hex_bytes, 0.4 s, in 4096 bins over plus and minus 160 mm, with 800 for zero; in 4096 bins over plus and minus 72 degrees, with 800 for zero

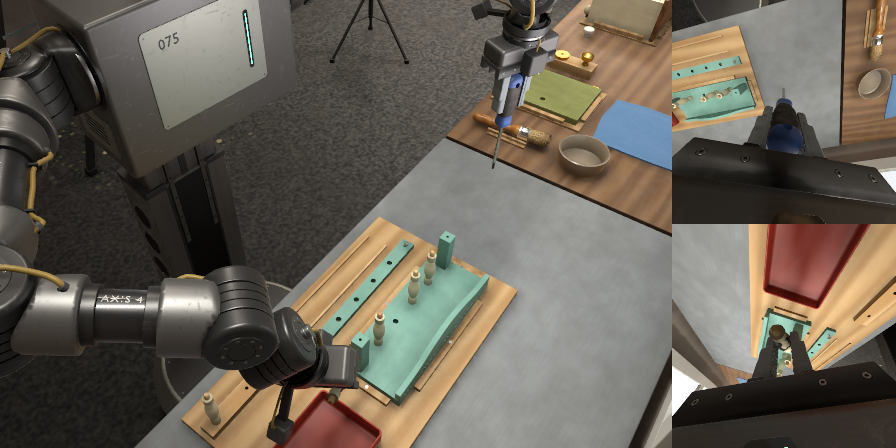R -9 765 403, 34 89 29, -93 30 20, 18. L 279 603 828, 0 100 0, 89 -1 46, 32. Base. Camera 925, -1 74 67, 100 2 0

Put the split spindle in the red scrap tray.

B0997495A7D36C7ABAFFF7FD7FD7FE800800800FFF800800800
